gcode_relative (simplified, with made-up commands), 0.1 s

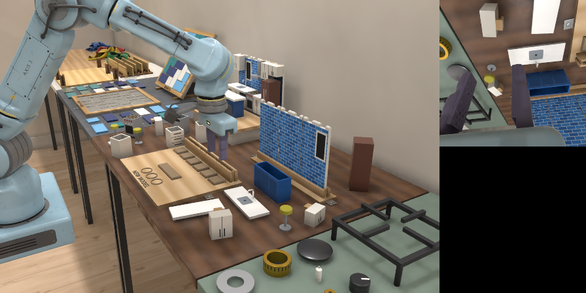R 486 -319 208, -1 0 -100, 0 100 0, 43. Base. Camera 88 -1099 568, 44 82 -38, 88 -48 -2

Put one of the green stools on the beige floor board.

G91 G1 X19.2 Y-12.7 Z-16.9
